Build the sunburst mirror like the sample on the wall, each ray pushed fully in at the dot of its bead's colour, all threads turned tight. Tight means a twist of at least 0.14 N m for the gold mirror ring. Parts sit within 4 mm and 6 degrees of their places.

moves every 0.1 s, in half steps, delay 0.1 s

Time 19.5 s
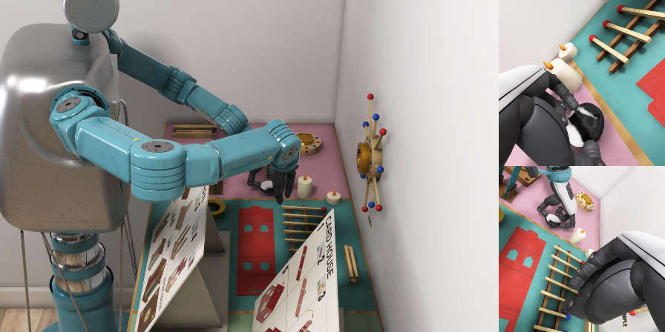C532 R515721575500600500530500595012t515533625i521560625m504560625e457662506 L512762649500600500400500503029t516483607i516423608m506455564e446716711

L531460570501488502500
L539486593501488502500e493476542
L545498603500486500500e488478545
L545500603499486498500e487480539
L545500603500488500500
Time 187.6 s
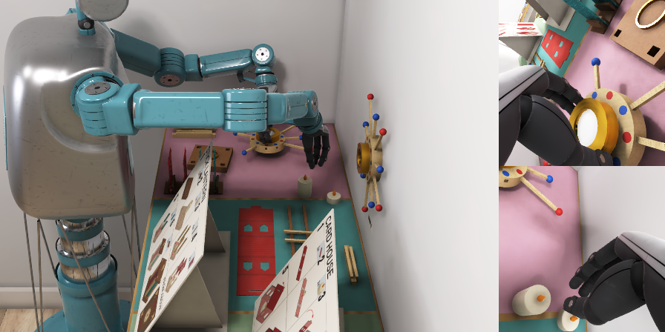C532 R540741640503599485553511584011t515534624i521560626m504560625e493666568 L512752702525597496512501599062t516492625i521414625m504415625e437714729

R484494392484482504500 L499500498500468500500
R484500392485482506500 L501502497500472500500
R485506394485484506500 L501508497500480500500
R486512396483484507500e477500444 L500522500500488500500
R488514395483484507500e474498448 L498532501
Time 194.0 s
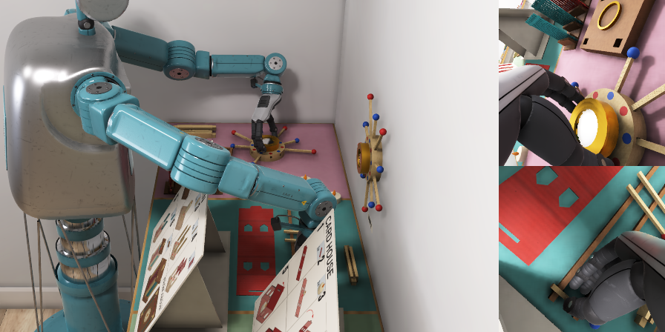C532 R529762548501585448500552585014t515534624i521560625m504565627e473674530 L512759702523597487548500588074t515498625i521408625m504409625e447704722

R503504489504504503500m500496498
R503508489504504503500
R501508493m500498499
R501508497
R500506500
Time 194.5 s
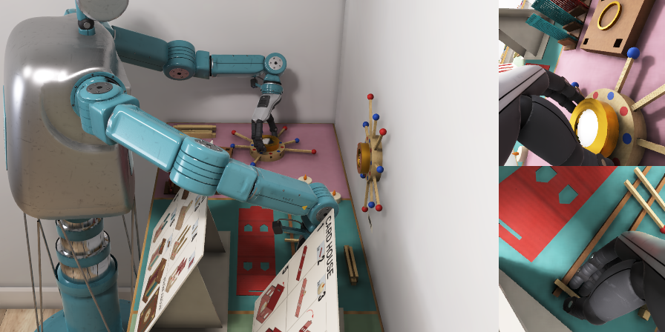C532 R529763546499587450502550587012t515534624i521560625m504561625e474675530 L512759702523597487548500588074t515498625i521408625m504409625e447704722

hold
hold
R501504497
R500506496
hold
hold
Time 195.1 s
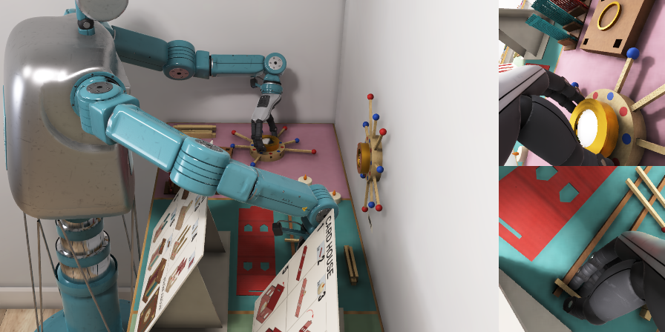C532 R529764546499587450502550587011t515534624i521559625m504560625e474675531 L511759702523597487548500588074t515498625i521408625m504409625e447704722

R501506497t500504500i500496500m500496500
R500506500
Rt500504500i500496500m500496500
R499504498t500499500i500496500m500496500
Rt500501499i500501500m500501500
Rt501509497i500497498m500499499
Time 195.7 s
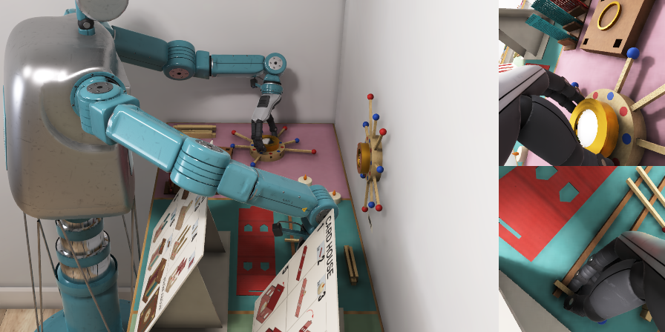C532 R529764546499587450502550587005t515535625i521554625m504555625e474676531 L512759702523597487548500588074t515498625i521408625m504409625e447704722

Rt502518494i500493497m500498498
Rt502522492i499489495m500496498
R500494500m500495498
R499484503t502517493i499488495
R501474511m500494497
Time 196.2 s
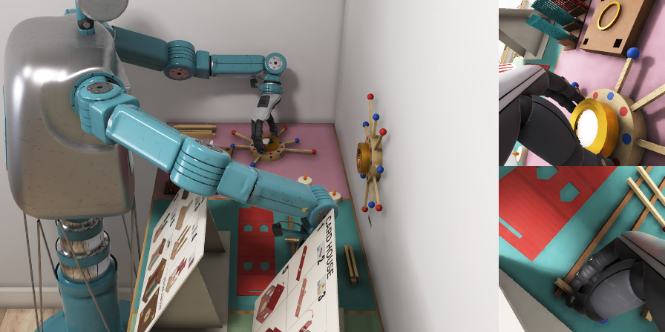C532 R529764546499586450502550586001t515540623i520555625m504556625e473675530 L512759702523597487548500588074t515498625i521408625m504409625e447704722

R502470520
R501472522t502516494
R500478521
R500488512
R500496504
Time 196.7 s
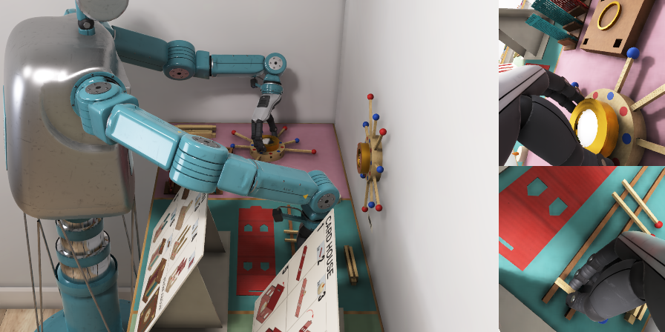C532 R529757550499586450502550586000t515540623i521555625m503555624e473673530 L512759702523597487548500588074t515498625i521408625m504409625e447704722

hold
hold
R500496516502502499500 Lt500497500i500506500m500505500
R498490538504506498500 L500500500503500501500
R500482562506508499500e511486512 Lt500497500i500506500m500505500
R500476580508510498500 Lt500497500i500501500m500505500
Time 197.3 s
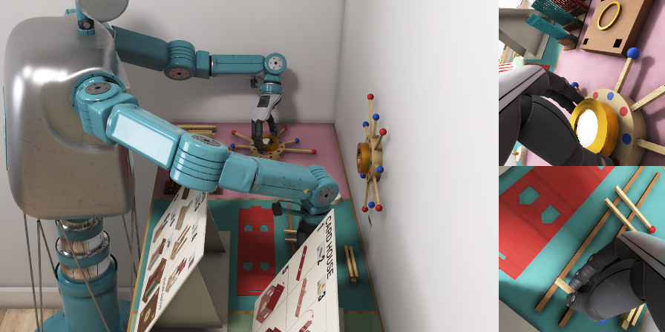C532 R529755556498587451505549587000t515540623i521555625m503555624e474672531 L512759702522597488548500588068t515496625i521412625m504413625e447704722

R497472595510514497500 Lt500497500m500505500
R497470602510514497500 L499500503t500500499m501500500
R498468606510514497500 Lt500494500i500507500m501502499
R501470606511514496500e526482536 Lt500485500i500512500m500505499
R501474606512514498500e527480540 Lt501478499i500516500m500508499
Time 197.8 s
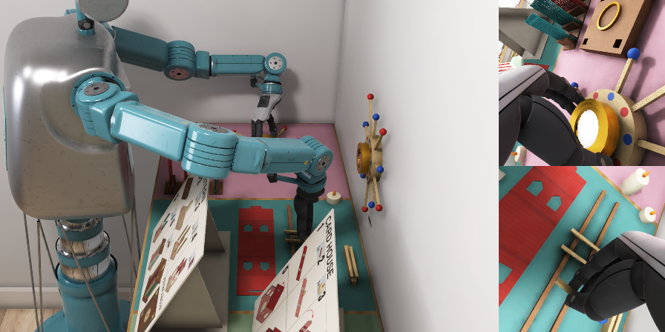C532 R529748582495591459517541590000t515540623i521555625m503555624e480668538 L511759702522597488548499588065t515494624i521413625m504414625e447704722

R503476606512514498500 L500502500
R506480606512516498500 L500504500t501478498i499516499m500509499
R508482607514516497500 L500508500
R511482608514514497500e526490556 L500512500
R511484608513514495500 L500514500m501508499
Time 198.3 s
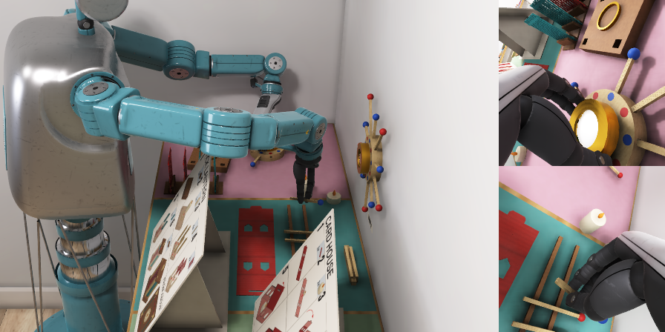C532 R530742611493595471530530591000t515540623i521555625m503555624e488665552 L511759702522597488548500588063t515493625i521415626m503416625e447703722

R510490606513516495500 L500516500
R508494607514516497500 L500520500
R508502607516516496500t501516494m501493497e519500567
R504512607515516494500
R498522606516518491500
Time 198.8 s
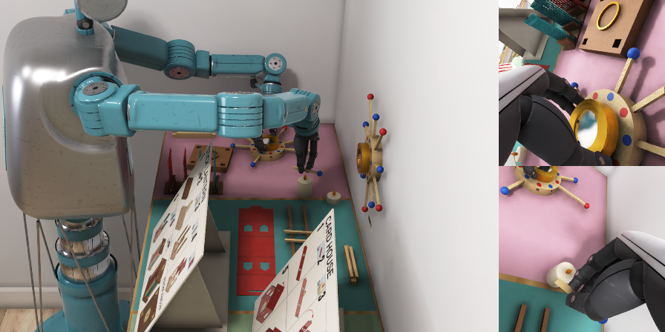C532 R532740641493598484544517588000t515539623i521555625m504555624e493665570 L511759702522597488548500588063t515493624i521415625m504416625e448703721

R496530605516518491500
R495534603516518491500
R494538601516518491500e500518580
R493538595515518490500
R492538589513518491500
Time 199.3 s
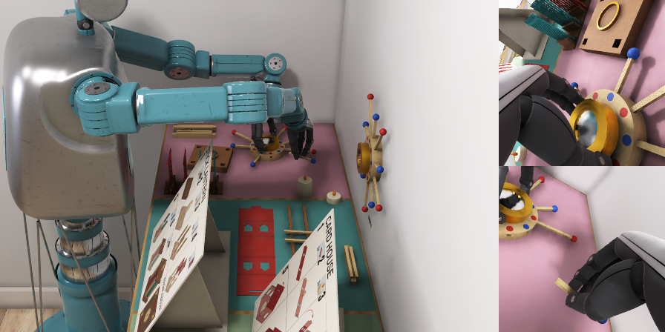C532 R531748669499600498559502581000t515539624i521555625m504555625e494670590 L511759702522597488548500588063t515493624i521415625m504416625e448703721

R492540577512514493500e491556555
R494542560509510495500e490560540
R494544540504506495500
R493542524503504496500
R496534514
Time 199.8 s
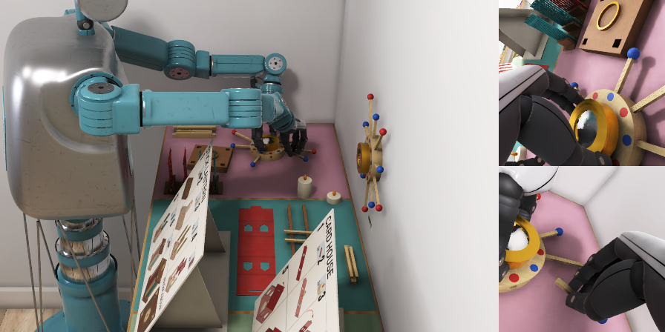C532 R529759685504600506566493574000t515539624i521555625m504555625e492683602 L511759702522597488548500588063t515493624i521415625m504416625e448703721

R497526506
R499516503
hold
hold
hold
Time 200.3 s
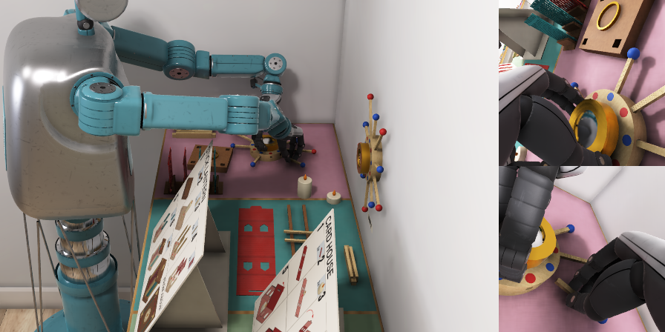C532 R528763687505600506567492574000t515539624i521555625m504555625e491685603 L511759702522597488548500588063t515493624i521415625m504416625e448703721

hold
hold
R504502500
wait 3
R498504505497502506500
R497502511494504510500
R497500511495504507500
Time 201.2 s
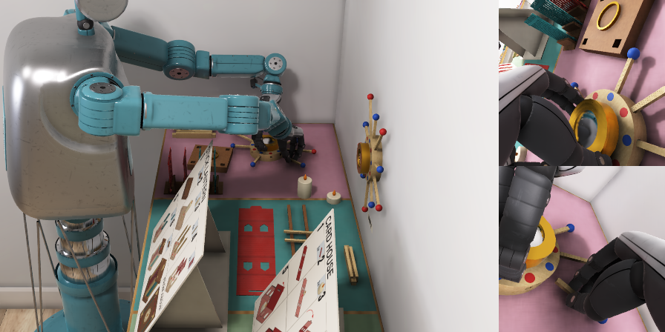C532 R527764687502600505568495573000t515539624i521555625m504555625e491685605 L511759702522597488548500588063t515493624i521415625m504416625e448703721

R497500506
R497502506
R497502506
R496502505
R496502505
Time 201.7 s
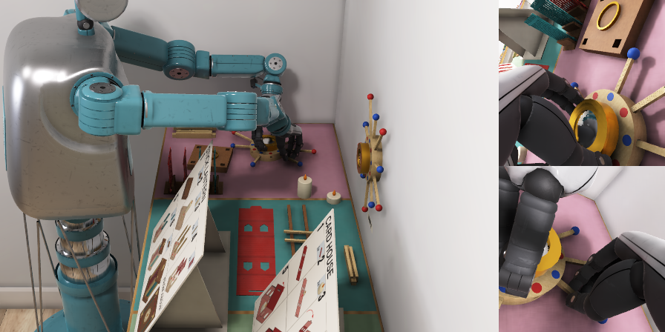C532 R526763689500600503569498573000t515539624i521555625m504555625e490685606 L511759702522597488548500588063t515493624i521415625m504416625e448703721

R498502505t502515494i499487494m501493496
R497502506
hold
hold
R499502503t501508497i499494497m500497498
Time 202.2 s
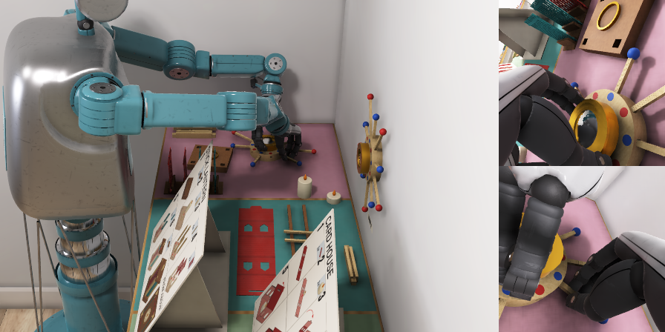C532 R526763689501600503569497572000t515539624i521554624m505555624e490685607 L511759702522597488548500588063t515493624i521415625m504416625e448703721

R503502501t500501500i500501500m499500500
Rt500499500m500501500
Rt500499500i500501500m500502500
Rt500498500i500502500m500502500
R504502500t500498500i500503500m500503500e499492503
R511492494497500499500t501493500i500507500m500506500
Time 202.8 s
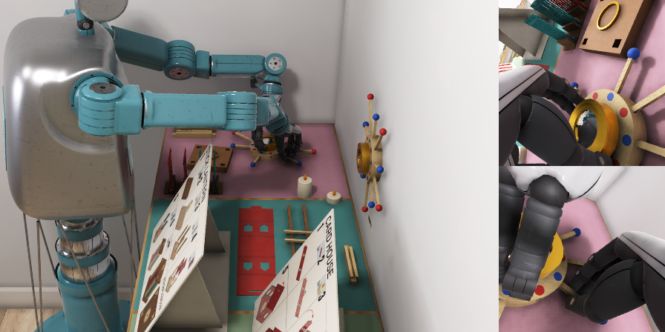C532 R525763689500600503569498573006t514536624i521557624m505557624e490685607 L511759702522597488548500588063t515493624i521415625m504416625e448703721

R520480487496500500500
R536482474496500502500i500505501m500505501
R549490464496500502500
R551498463
R547504470
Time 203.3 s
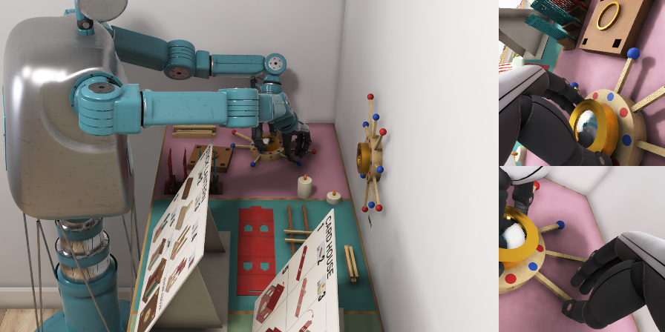C532 R533760683500600500569500573019t515530624i521564625m505564625e491683603 L511759702522597488548500588063t515493624i521415625m504416625e448703721

R541514482
R530522497
R517522507
R511518508
hold
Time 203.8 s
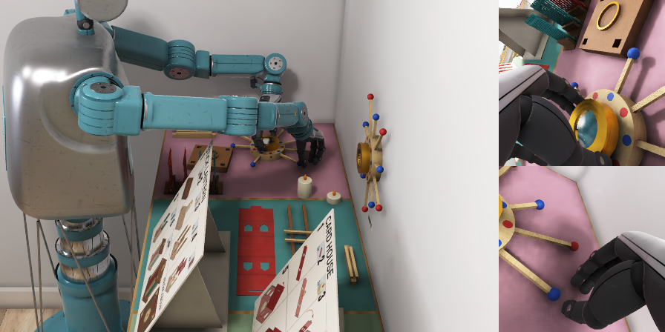C532 R541763680500600500569500573020t515530624i521564625m505564625e490688606 L511759702522597488548500588063t515493624i521415625m504416625e448703721

hold
hold
R500504504
R498504508
R492504511500498500500
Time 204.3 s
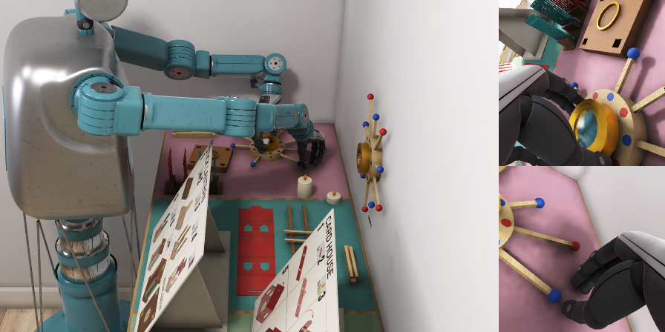C532 R541764681500600500569500573020t515530624i521564625m505564625e489689607 L511759702522597488548500588063t515493624i521415625m504416625e448703721

R489502513
R487502514
R486502517t501500501
R485500518t503500501
R481500519t506500501
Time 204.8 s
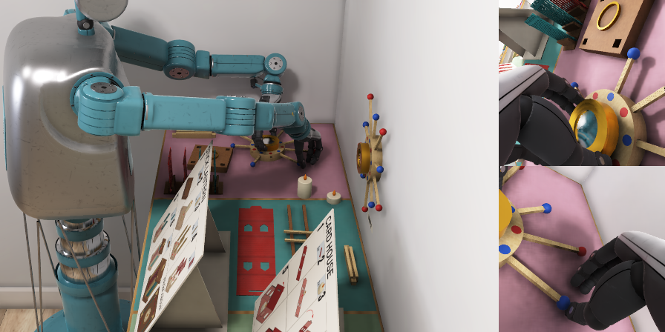C532 R539764683500600500568500573021t509529624i521564625m505564625e489688608 L511759702522597488548500588063t515493624i521415625m504416625e448703721

R480502522t509501501e496490514
R480502522t511502500
R480500522t512502500
R480500522t513502500
Rt513502500
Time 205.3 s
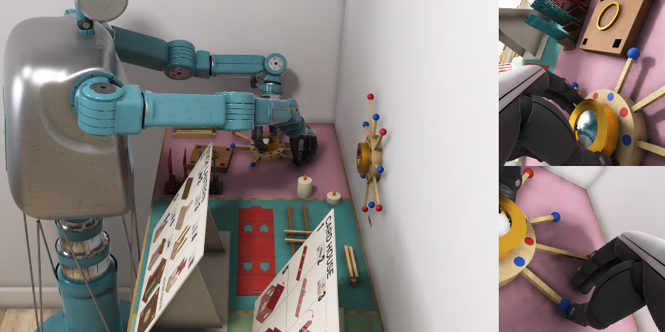C532 R535764686501600500568500573021t510528624i521564625m505564625e488687610 L511759702522597488548500588063t515493624i521415625m504416625e448703721

Rt514502500
R489502513t514503500
Rt515503500
R492502511t510505500i500497500m499497500
R506502499t506505500m499499500 L500514500
R520498487t505511497i500494498m500497499 L500508500
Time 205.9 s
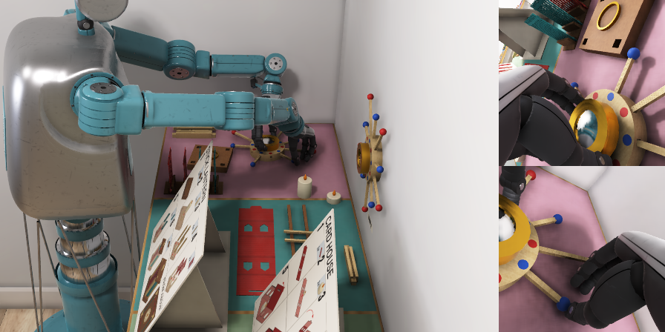C532 R536764686500600500568500574017t512530624i521562626m504563625e489687610 L511759702522597488548500588063t515493624i521415625m504416625e447703721

R524480482t505518495i499489497m500495498 L500502500
R521460480t503520493i499488496m500493498 L500492500
R507438471500496500500t501514495m500495498 L500476500
R495426457500490500500t499489504i501506502m500502502 L500462500500498500500
R485438431499484498500t499488504m500504502e523440412 L499466498500486500500
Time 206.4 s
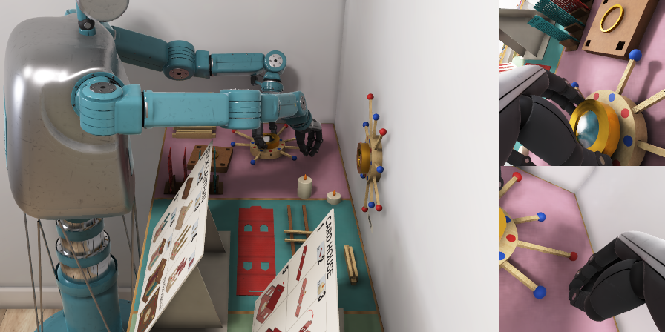C532 R539752679500600500565500576000t516544621i520555624m504557623e493679599 L511754702522597489548499588063t515493624i521415625m504416625e447704723

R478460410497478499500e516452396 L499478498500474500500
R476474397498474501500e508468386 L499490498498466501500
R476480393496472502500e499480385 L501496497498462501500
R477482392496472502500e491484396 L500500496500460500500
R478486393495472503500 L500498496499462498500
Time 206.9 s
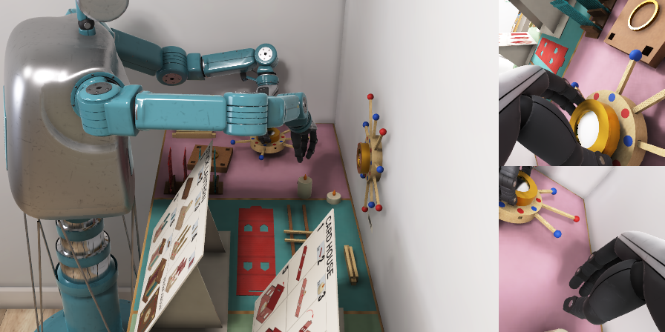C532 R533744653501600498547501588012t515534624i521560625m504560625e494670570 L512752702524597496519500598063t515493624i521415625m504416625e439713728

R480494392493472504500 L499498498499464498500
R484502391493472504500 L499500498500468500500e474522514
R490512389491472505500 L501500497500472500500
R493520392492472507500 L501504497500476500500
R499526398493472508500 L500520500500484500500
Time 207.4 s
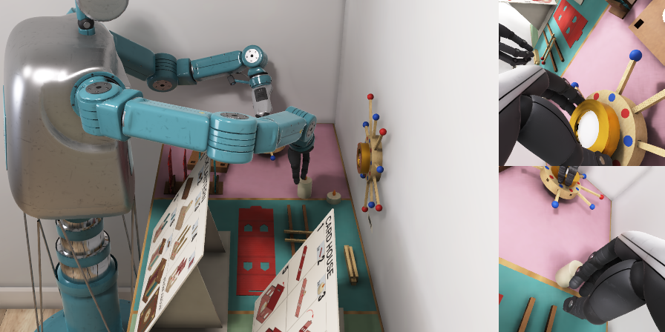C532 R529744624500600492523507597012t515533624i521560625m504560625e486673548 L512752701525597503490500600063t515493624i521415625m504416625e432718731

R503532405492472511500 L500532500
R504532416494474510500e490518482 L500532500500498500500
R504532427496478509500 L500522500
R504532445497484506500 L498512501
R503534460496488505500
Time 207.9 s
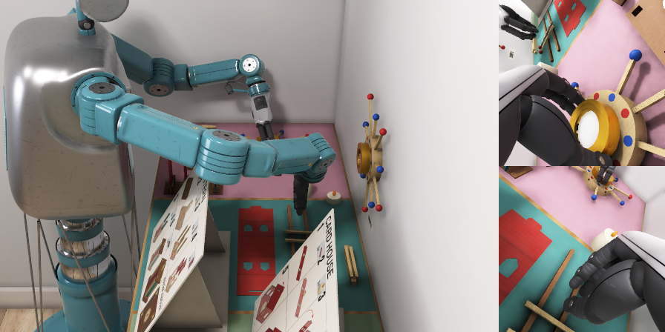C532 R529752603493599488501512599012t515533624i521560625m504560625e483678543 L512758702525597504487500599063t515493624i521415625m504416625e431721730

R502530478496492502500 L500500500
R501526493
R499516498
R500506500
hold
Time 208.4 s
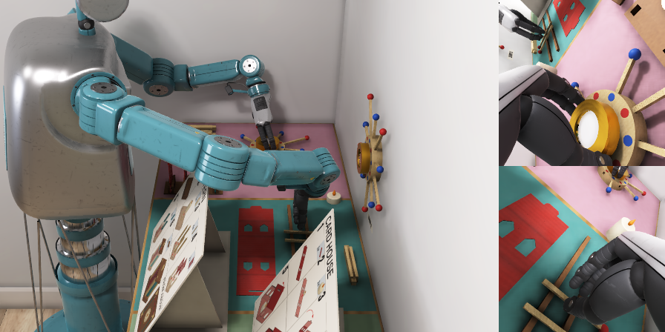C532 R529758600493599486497514599012t515533624i521560625m504560625e483681544 L512758702525597504487500599063t515493624i521415625m504416625e431721730

hold
hold
hold
R498498501
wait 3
R499516498 L498500501t501489500i500508500m500504500
R498530496 L499500503t500499500i500501500m500501500
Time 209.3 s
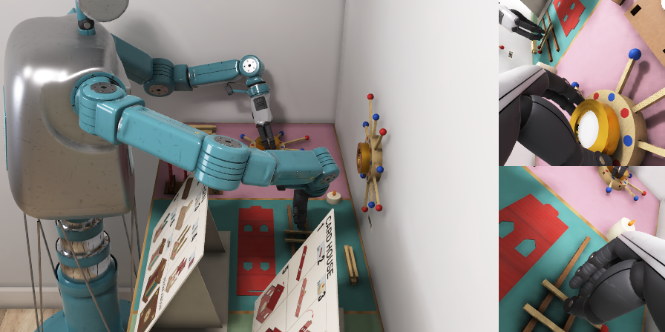C532 R529758600493599486498514599012t515533624i521560625m504560625e483681544 L512759702525597504487500599063t515494624i521415625m504416625e431721730

R499532498 Lt500501500i500499500m500499500
R500524500 Lt500502500i500499500m500498500
R500514500 Lt500502500i500498500m500498500
R500504500 L498500501500502500500t500502500i500498500m500497500
L498500501500514500500t500503500i500495500m500494500
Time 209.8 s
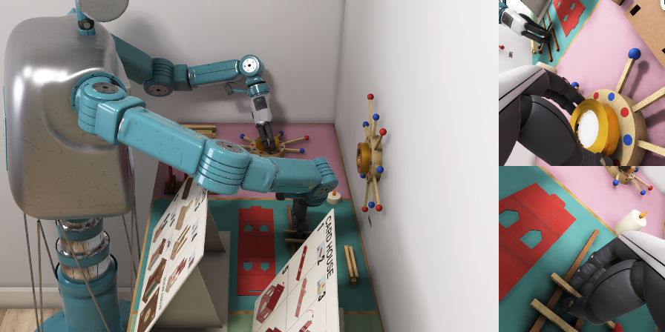C532 R529764600493599486497514599012t515533624i521560625m504560625e484684545 L512758702525597504487500599069t515496624i521412625m504413626e431721730

L501500502500526500500t500502500
L501500502500532500500t500501500i500498500
L500500500500534500500
L500500500500534500500
L501500502500534500500
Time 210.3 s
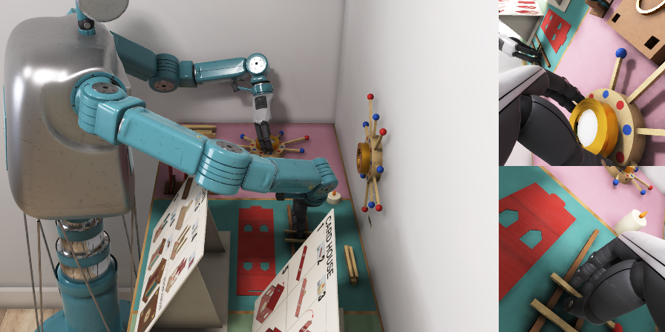C532 R529764600493599486497514599012t515533624i521560625m504560625e484684545 L511759702525597497512500599075t515498624i522408625m504408626e437715729

L501500502500534500500
L501500502500534500500
L501500502500534500500
L500500500500532500500
L500498500500520500500
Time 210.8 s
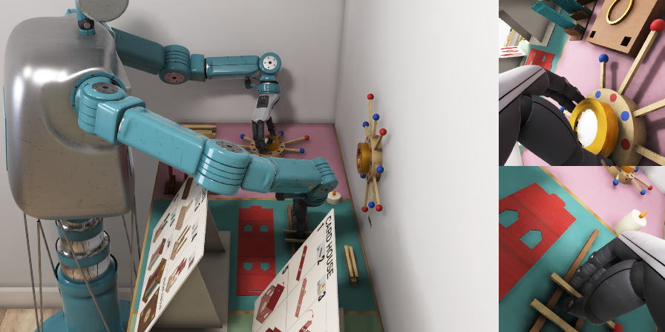C532 R529764600493599486497514599012t515533624i521560625m504560625e484684545 L512759702523597489543500590075t515498624i522408625m504408626e446705723

hold
hold
Rt500504500i500497500m500497500 L501502502t500498500i500502500m501502500
Rt500506500i500495500m500495500 L501504502t500495500i500505500m501505500
Ri500495500
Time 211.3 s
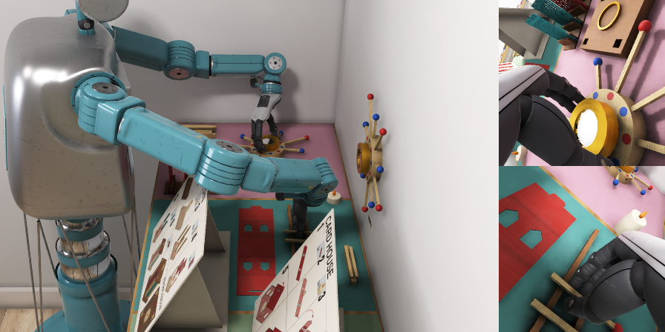C532 R529764600493599486497514599007t515536625i521558625m504558625e484684545 L512759702523597488548500588071t515497624i521410625m504410626e447704722

Rt500505500i500495500m500495500 Lt500496500i500505500m500505500
Rt500500499i500499500m500497500 Lt500496500i500505500m500505500
R500498500t501508497i499495498m500498499 Lt500501500i499500500m500505500
R500484500t502516494i499490496m501496498 Lt500499500i500501500m500500499
R502466504t502522491i499487494m501495496e500478496 Lt500491500i500505500m500502499
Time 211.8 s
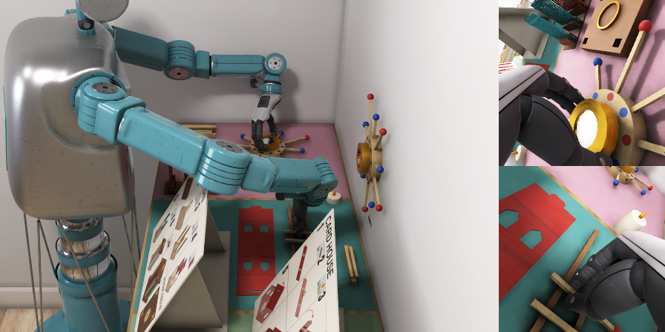C532 R529763600493599486497514599001t515539624i521555625m504555626e483684544 L512759702523597488548500588066t515495624i521413625m504415626e447704722

R503448519503504501500e500470496 Lt501482499i500511500m500504499
R503440539504510500500t502520492i499487494m500493496 Lt501477498i500514499m500507499
R506444565506516499500 L500504500
R509454587508520498500 L500508500t501477498i499515499m500509499
R507462596508524498500 L498510501m500508499
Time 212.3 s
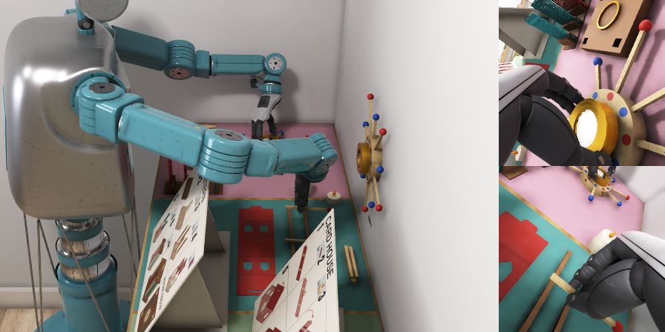C532 R530749613493599491508509599000t515540624i521555625m504556625e485677547 L512759702523597487548500588062t515492624i521414625m504415625e447703722

R508468598508524498500e520478541 L500514500
R507474601508524498500e522476549 L500516500
R506480604507526496500e523480556 L500520500
R504490603506526494500e521482559
R504498603506528494500e520478569
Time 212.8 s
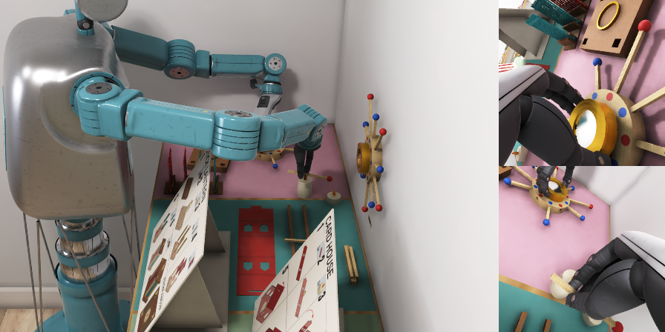C532 R532743640495600499531503595000t515540624i521555625m504556625e492672561 L511759703522597486548501588062t514492624i520415625m504416625e448703722

R502506604506528494500e516476580
R502516604506528494500e513478591
R500524600506528494500e508486594
R498532597506528494500
R497538591505528493500
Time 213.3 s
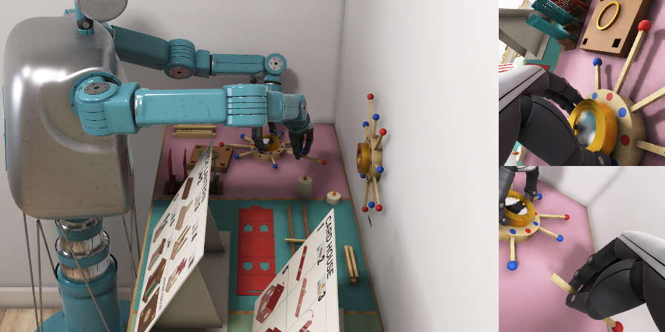C532 R532747667500600504554496584000t515540624i521555625m504556625e495668585 L511759703522597487548501588062t514492624i520415625m504416625e448703721

R497542582503526494500
R497544565503520496500e490554558
R496546550503514496500e490560540
R495544532503510496500
R495540521
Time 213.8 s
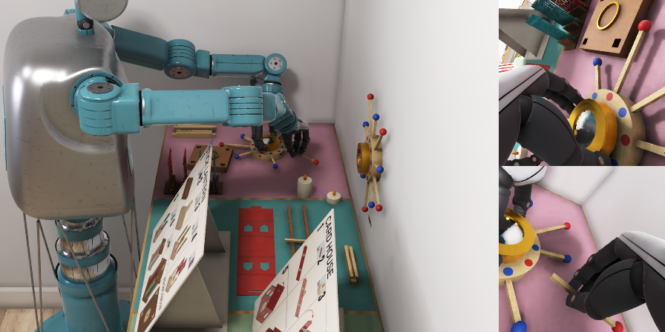C532 R530758683505600506566492574000t515540624i521555625m504556625e493680600 L511759703522597487548501588062t514492624i520415625m504416625e448703722

R495532512
R497524506
R501514502
hold
hold
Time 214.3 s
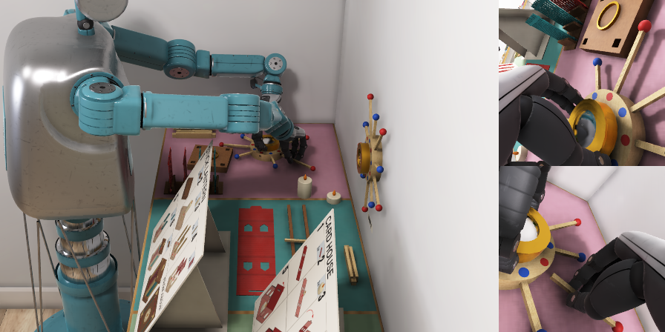C532 R529763685505600507567492574000t515540624i521555625m504556625e492685602 L511759703522597487548501588062t514492624i520415625m504416625e448703722

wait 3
R503502501
hold
R503502501
hold
hold
R497502504499506503500
R493502508497510504500
R494502510496506502500
R496502509
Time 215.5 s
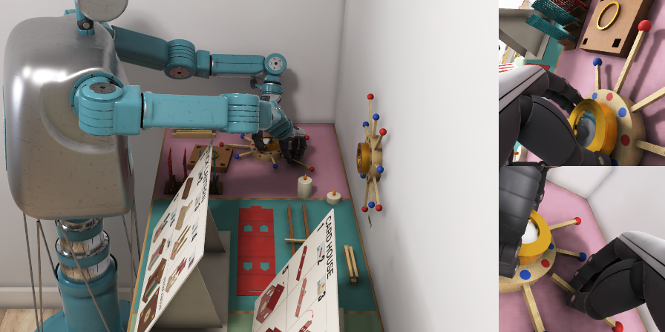C532 R528763686504600505570494571000t515540624i521555625m504556625e491685604 L511759703522597487548501588062t514492624i520415625m504416625e448703722

R497502506
R496502505
R496502505
R496502505
R497502506
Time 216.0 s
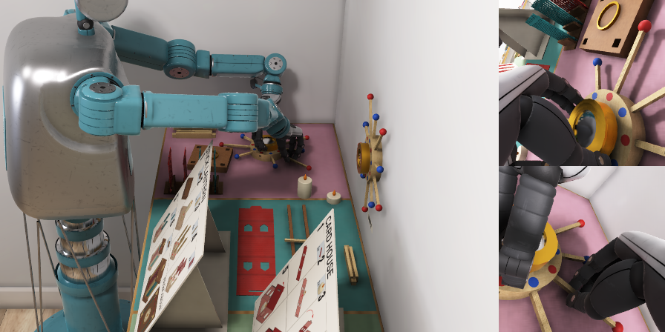C532 R527764687504600505570494571000t515540624i521555625m504556625e491685605 L511759703522597487548501588062t514492624i521415625m504416625e448703722

R497502506
hold
hold
R499502503t502510497i499493498m500496499
R502502499t501500500i500499500m500499500
Rt500499500i500501500m500501500
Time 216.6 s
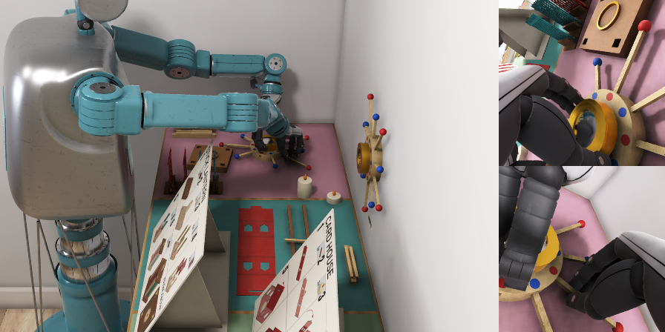C532 R527764688504600505570494571002t515539624i521555626m504556625e491685605 L511759703522597487548501588062t514492624i521415625m504416625e448703722

Rt500499500i500501500m500502500
Rt500498499i500502499m500502499
R504500500498500501500t500498499i500503499m500503499
R514490492496498505500t500492500i500508500m500507500
R526478481492496507500m500506501
R547480465494496506500i500504501
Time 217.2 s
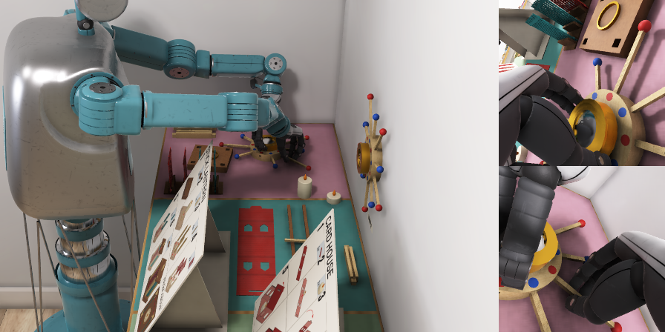C532 R528762686502600503569497572014t514533624i521562625m504562625e491683604 L511759703522597487548501588062t514492624i520415625m504416625e448703722

R561490453496498505500i500501500e506492481
R566498450t501499500e505500479
R562502455
R553512471
R542518489
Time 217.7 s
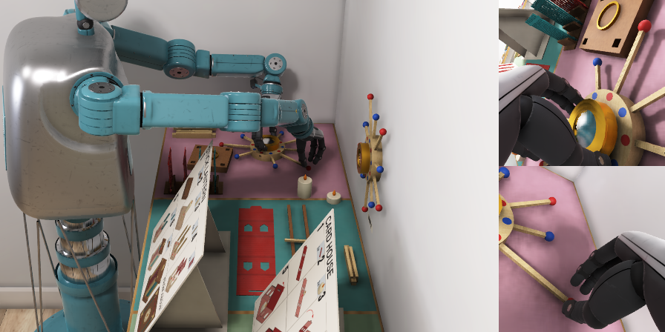C532 R543760674499600500569500573020t515530624i521564625m504564625e492685600 L511759703522597487548501588062t514492624i520415625m504416625e448703722

R526522502
R515520506
R507514505
hold
R503502501
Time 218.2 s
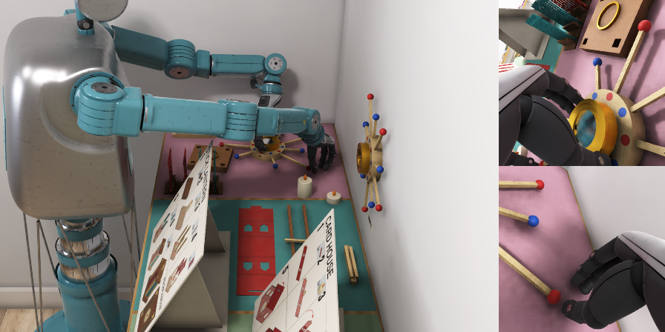C532 R548764674499600500569500573020t515530624i521564625m504564625e490690605 L511759703522597487548501588062t514492624i520415625m504416625e448703722

hold
R501502502
R497502504
R492504507
R491504509
R491502512
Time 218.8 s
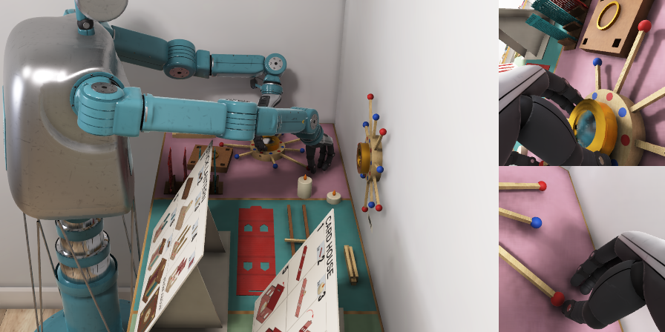C532 R546764676500600500569500573020t515530624i521564625m504564625e490689605 L511759702522597487548501588062t514492624i520415625m504416625e448703722

R488500516
R486500517502498499500
R484500520t504500501
R482500521t507500501
R479500525t510501501
